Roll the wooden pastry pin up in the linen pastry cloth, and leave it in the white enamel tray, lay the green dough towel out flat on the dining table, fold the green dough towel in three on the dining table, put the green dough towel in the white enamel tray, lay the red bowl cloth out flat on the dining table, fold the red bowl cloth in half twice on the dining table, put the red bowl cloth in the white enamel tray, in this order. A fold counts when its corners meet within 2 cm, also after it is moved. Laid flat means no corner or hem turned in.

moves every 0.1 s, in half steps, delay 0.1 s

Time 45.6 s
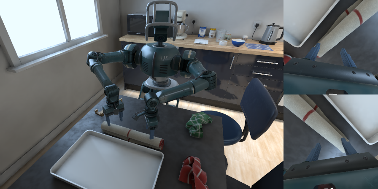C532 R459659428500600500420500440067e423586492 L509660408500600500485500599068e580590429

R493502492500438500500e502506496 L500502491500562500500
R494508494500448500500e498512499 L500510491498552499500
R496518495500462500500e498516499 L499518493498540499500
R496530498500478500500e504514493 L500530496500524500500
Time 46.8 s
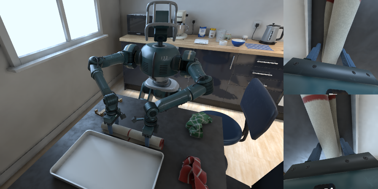C532 R457671426500600500462500408055e424593490 L509672405500600500539500592059e577597428

R500500500500500500490 L500500500500500500460
R500500500500500500490 L500500500500500500490
R500500500500500500490 L500500500500500500490
R500500500500500500490 L500500500500500500490
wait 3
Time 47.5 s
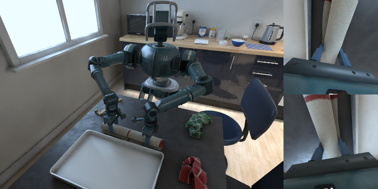C532 R457671426500600500461500408045e424593490 L509672405500600500539500592047e577597428

hold
R500492500 L500492500
R500480500 L500480500
R500460500 L498460499
R499444497 L498444499
R495432488497498501500 L494434490497500501500
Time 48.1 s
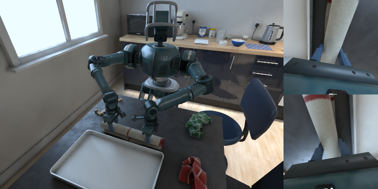C532 R457668426500600500461500408045e424592490 L509669405500600500539500592047e578595429

R486432475495498502500 L485434476494498503500
R474442455491500504500 L473442456491498504500
R464458436488498505500 L465458438486498504500
R458476421486498506500 L457476423486498506500
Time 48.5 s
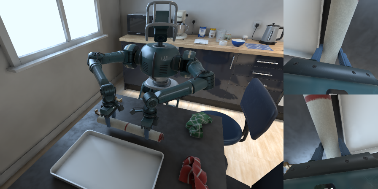C532 R454654421499600496462496408045e425586490 L506655400498600497538504593047e576589429

R454490412486498506500 L455488415486498506500
R454498412486498506500 L456498413486500506500
R455504415486498506500 L456504416486498506500
R461518432487498507500 L464518431488498505500
